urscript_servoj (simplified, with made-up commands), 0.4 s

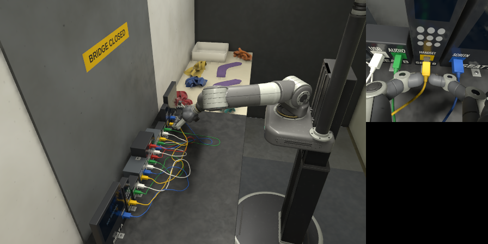R joints -37 80 -58 119 132 75 -44, 681 -113 51, 74 1 -67, 4 -100 4, 8, tips 0 -18 159, 30 126 155, 0 13 161, -30 126 155. Torso joints 870. Camera 225 1206 1047, 24 -78 -58, -96 -27 -3
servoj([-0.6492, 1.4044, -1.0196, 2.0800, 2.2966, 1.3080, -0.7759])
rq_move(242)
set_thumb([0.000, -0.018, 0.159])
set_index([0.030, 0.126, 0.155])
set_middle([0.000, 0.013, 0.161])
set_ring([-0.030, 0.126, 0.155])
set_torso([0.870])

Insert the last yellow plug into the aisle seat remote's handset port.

servoj([-0.6428, 1.4049, -1.0202, 2.0627, 2.2947, 1.2949, -0.7654])
rq_move(255)
set_thumb([0.000, -0.007, 0.152])
set_middle([0.000, -0.004, 0.151])
